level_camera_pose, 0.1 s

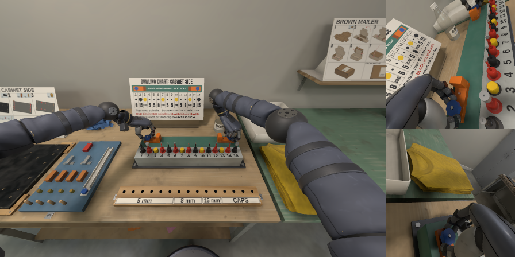R 194 478 477, 0 100 0, 73 0 -69, 24, tips 14 27 124, 23 66 126, 6 65 125, -10 43 56, -22 42 51. L -236 477 476, 0 100 0, -78 0 -63, 24, tips 15 -27 124, 24 -65 125, 6 -66 125, -10 -42 56, -22 -42 51. Base. Camera 581, 0 66 75, 100 0 0
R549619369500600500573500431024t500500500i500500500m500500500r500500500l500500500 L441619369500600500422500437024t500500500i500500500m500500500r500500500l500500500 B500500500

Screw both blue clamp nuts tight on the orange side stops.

R549619369500600500575499434026t500498500i500502500m500502500l501499501 L441619369500600500424500435025t500502500i500498500m500498500l501500500
